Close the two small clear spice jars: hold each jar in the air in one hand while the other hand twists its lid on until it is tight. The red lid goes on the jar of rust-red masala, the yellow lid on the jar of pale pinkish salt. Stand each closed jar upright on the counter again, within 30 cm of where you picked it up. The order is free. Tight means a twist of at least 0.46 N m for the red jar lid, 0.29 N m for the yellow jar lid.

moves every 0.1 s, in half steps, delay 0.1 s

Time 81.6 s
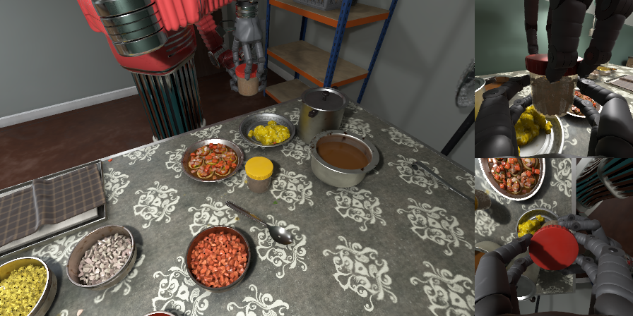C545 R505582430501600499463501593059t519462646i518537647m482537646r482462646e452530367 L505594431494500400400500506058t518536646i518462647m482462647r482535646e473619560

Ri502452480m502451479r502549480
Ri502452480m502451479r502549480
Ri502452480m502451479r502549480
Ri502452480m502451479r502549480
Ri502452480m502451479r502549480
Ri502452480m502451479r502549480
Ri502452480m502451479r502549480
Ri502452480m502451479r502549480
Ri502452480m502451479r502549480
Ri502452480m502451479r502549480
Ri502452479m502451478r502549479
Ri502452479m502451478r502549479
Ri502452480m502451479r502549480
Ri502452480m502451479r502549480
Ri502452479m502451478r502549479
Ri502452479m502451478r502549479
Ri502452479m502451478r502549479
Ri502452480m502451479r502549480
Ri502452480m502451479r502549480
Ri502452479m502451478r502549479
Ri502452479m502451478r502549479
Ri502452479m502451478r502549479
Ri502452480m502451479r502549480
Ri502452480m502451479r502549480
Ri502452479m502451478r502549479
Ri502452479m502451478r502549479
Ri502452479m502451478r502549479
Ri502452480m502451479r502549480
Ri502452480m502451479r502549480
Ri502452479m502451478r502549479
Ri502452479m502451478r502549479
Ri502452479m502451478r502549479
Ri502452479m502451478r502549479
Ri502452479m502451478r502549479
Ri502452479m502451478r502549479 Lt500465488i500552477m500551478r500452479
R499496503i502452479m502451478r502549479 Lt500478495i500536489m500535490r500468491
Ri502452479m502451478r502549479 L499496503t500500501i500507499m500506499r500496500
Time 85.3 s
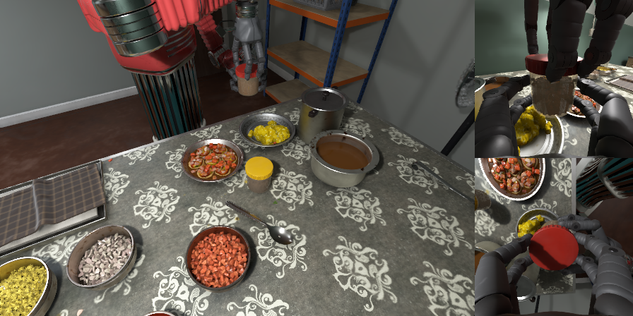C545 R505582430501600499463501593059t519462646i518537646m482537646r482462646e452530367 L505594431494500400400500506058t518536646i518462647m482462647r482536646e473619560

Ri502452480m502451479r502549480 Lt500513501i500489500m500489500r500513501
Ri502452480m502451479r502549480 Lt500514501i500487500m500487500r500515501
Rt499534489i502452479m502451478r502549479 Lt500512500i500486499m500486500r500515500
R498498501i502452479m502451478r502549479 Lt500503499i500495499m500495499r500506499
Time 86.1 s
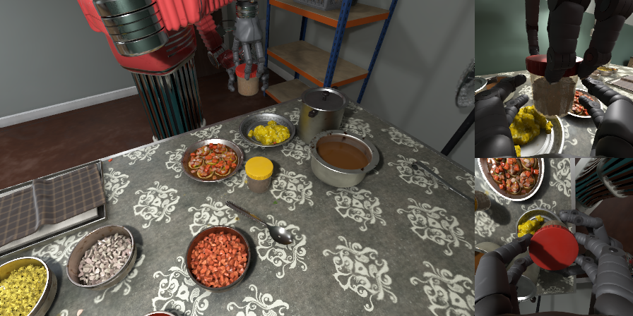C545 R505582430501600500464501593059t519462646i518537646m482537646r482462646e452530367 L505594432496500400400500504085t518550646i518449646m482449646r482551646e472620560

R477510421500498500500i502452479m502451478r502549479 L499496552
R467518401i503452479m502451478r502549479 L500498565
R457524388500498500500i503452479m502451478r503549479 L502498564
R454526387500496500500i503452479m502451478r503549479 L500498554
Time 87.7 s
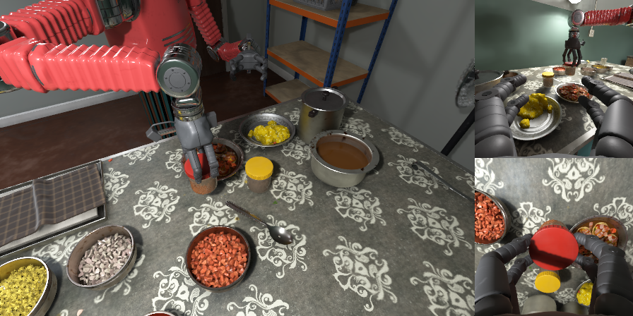C545 R473606347500600500458500591059t519462646i518537646m482537646r482462646e391538353 L506594450496500400400500504084t518550646i518450646m482450647r482550646e470618578

R479546453497498499500i503452479m503451478r503549479
R485546469497498499500i503452479m503451478r503549480
R494538485i503452479m503451478r503549480
R499528496i503452479m503451478r503549479
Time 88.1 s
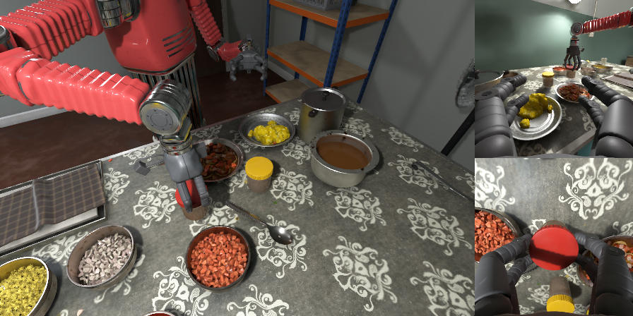C545 R468615336500600500457500590059t519462646i518537646m482537646r482462646e389539353 L506594450496500400400500504084t518550646i518450646m482450647r482550646e470618578

R500514500i503452479m503451478r503549479
Ri503452479m503451478r503549480
Ri503452479m503451478r503549480
Ri503452479m503451478r503549480
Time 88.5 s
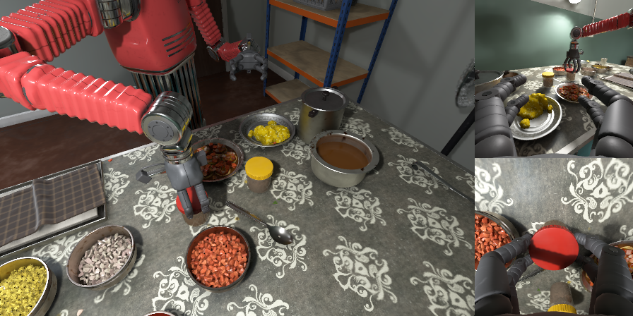C545 R468620335500600500456501590059t519462646i518537646m482537646r482462646e390540353 L506594451496500400400500504084t518550646i518450646m482450647r482550646e470618578

R498500501i503452479m503451478r503549480
Ri503452479m503451478r503549480
Ri503452479m503451478r503549480
Ri503452479m503451478r503549480 L500498500
Ri503452479m503451478r503549480
Ri503452479m503451478r503549480
Ri503452479m503451478r503549480
Rt499531491i503456482m503455481r503545483
Rt499514498i501478496m501478495r501522496
R498498501t500499500i500500501m500500501r500500501
hold
Ri500500499m500499500r500500499
Rt500500499i500500499m500500499r500500499
R500498500t500499500i500501500m500501500r500499500
R500494500t500495500i500505500m500506500r500496500
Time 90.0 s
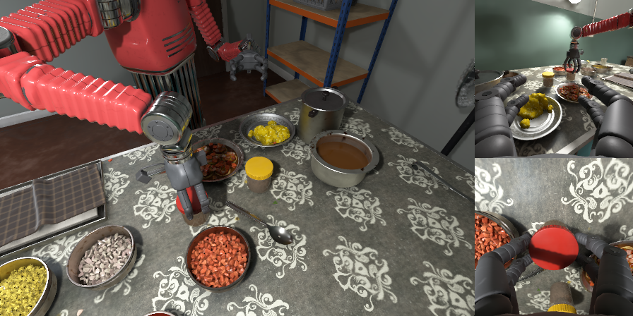C545 R468620335500600500456500590064t519460646i518540646m482540647r482459646e390540353 L506594450496500400400500504084t518550646i518450646m482450647r482550646e470618578

R500488500t500490501i500510500m500510500r500491500
R498478501i500510500m500510500r500491500
R499468503i500506500m500505500
R492444512491500495500i500502500r500498500
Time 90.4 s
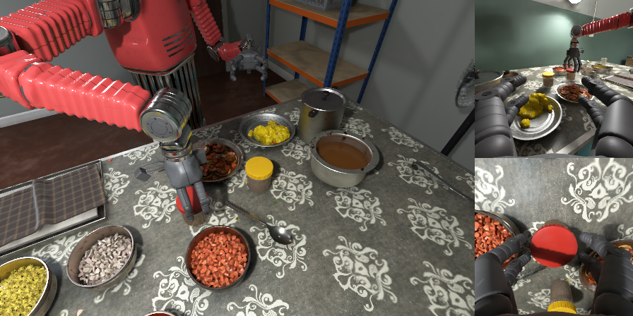C545 R468617335500600500456500590083t519450647i518549647m482549647r482451646e390539353 L506594450496500400400500504084t518550646i518450646m482450647r482550646e470618578

R483418526480500489500
R474404538468500480500 L498498501
R470410549462500476500
R473432545466500479500
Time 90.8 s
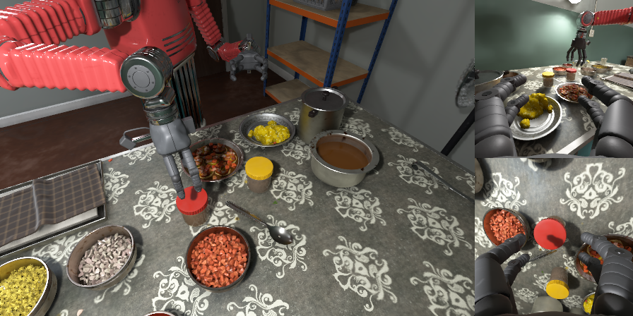C545 R464601340510598483457519588084t519450647i518550647m482550647r482450646e379536355 L506594450496500400400500504084t518550646i518450646m482450647r482550646e470618578

R479452534474500484500e451500518
R490474517486500493500e473504509
R496490506e490504502
R498498501500500500500
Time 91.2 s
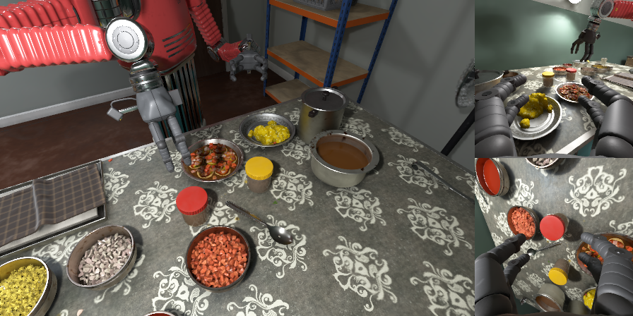C545 R461592346519593468460538584084t519450647i518550647m482550647r482450646e368536359 L506594450496500400400500504084t518550646i518450646m482450647r482550646e470618578

hold
hold
hold
hold
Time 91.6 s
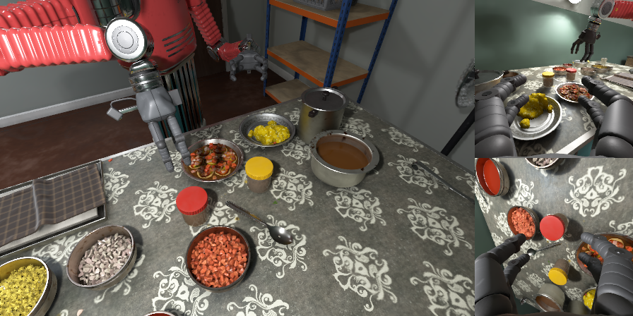C545 R461592346519593468460537584084t519450647i518550647m482550647r482450646e368536359 L506594450496500400400500504084t518550646i518450646m482450647r482550646e470618578

R500498500
hold
hold
R500498500
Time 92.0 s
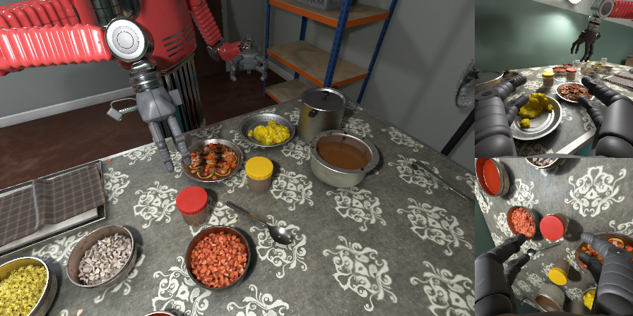C545 R461592346519593468460537584084t519450647i518550647m482550647r482450646e368536359 L506594450496500400400500504084t518550646i518450646m482450647r482550646e470618578

done
